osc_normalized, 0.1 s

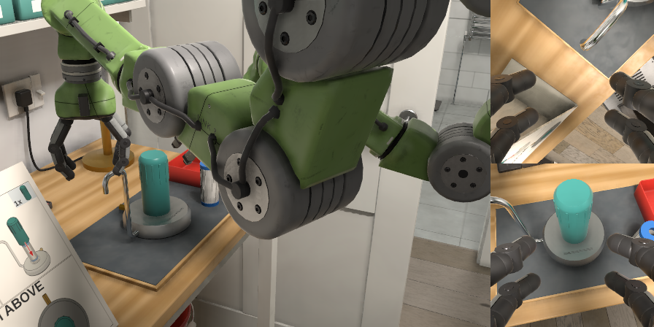R 528 -94 222, 71 6 -71, 7 -100 0, 57, tips 18 -37 146, 18 37 147, -18 37 147, -18 -37 146. L 591 90 225, 0 0 -100, -61 -80 0, 60, tips 18 38 147, 18 -38 147, -18 -38 147, -18 38 147. Base. Camera -113 550 592, 58 -71 -41, -77 -63 1

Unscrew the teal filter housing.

[0.000, 0.007, 0.001, -0.004, 0.000, 0.000, 0.08, 0.000, 0.000, 0.000, 0.000, 0.000, 0.000, 0.000, 0.000, 0.000, 0.000, 0.000, 0.000, 0.000, 0.007, -0.001, -0.004, -0.001, 0.000, 0.05, 0.000, 0.000, 0.000, 0.000, 0.000, 0.000, 0.000, 0.000, 0.000, 0.000, 0.000, 0.000, 0.012, -0.063, 0.012]
